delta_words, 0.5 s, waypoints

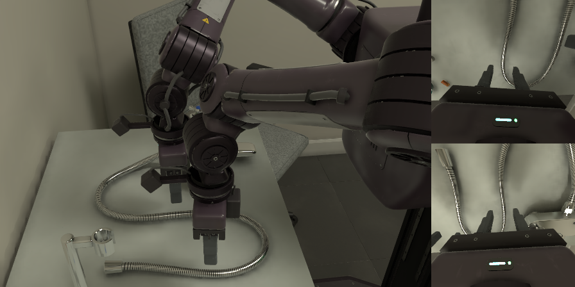R -80 544 627, 0 100 0, -12 0 99, 44. L -9 544 482, 0 100 0, 3 0 100, 43. Camera 624, 0 57 82, 100 0 0

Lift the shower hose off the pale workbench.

R down 15 close 3 L right 1 down 15 near 1 tipaway 0 close 3
